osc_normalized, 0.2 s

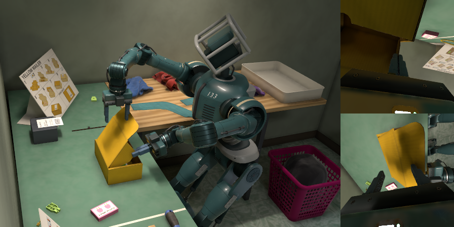R 519 -23 242, 1 0 -100, -100 6 -1, 72. L 479 85 129, 97 -2 -26, 2 100 -3, 2. Base. Camera 962 1213 991, -43 -77 -48, -89 44 9

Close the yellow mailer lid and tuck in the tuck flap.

[-0.052, 0.004, -0.081, 0.000, 0.000, 0.000, -0.32, 0.000, 0.000, 0.000, 0.000, 0.000, 0.000, 1.00, 0.000, 0.000, 0.000]
